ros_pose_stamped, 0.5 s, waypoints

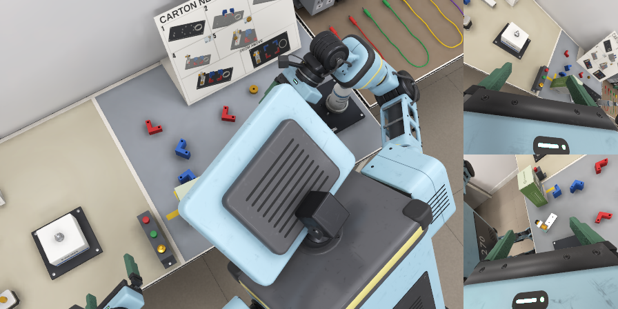R 418 -187 243, 3 75 -66, 91 -29 -29, 110. L 377 359 288, 73 -25 -64, -1 -93 35, 110. Base. Camera 98 271 1331, 27 -26 -93, -69 -72 0
right_pose: {position: {x: 0.4179, y: -0.1868, z: 0.2433}, orientation: {x: -0.768, y: -0.490, z: -0.236, w: 0.336}}
right_gripper: {position: 0.1100}
left_pose: {position: {x: 0.3768, y: 0.3592, z: 0.2882}, orientation: {x: 0.903, y: 0.068, z: 0.389, w: 0.167}}
left_gripper: {position: 0.1100}
base: {forward: 0.0000, left: 0.0000, turn_left: 0.000}

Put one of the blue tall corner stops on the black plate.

right_pose: {position: {x: 0.4176, y: -0.1857, z: 0.2436}, orientation: {x: -0.769, y: -0.491, z: -0.236, w: 0.336}}
left_pose: {position: {x: 0.3766, y: 0.3602, z: 0.2880}, orientation: {x: 0.903, y: 0.068, z: 0.389, w: 0.168}}
base: {forward: 0.0137, left: 0.0696, turn_left: -0.110}
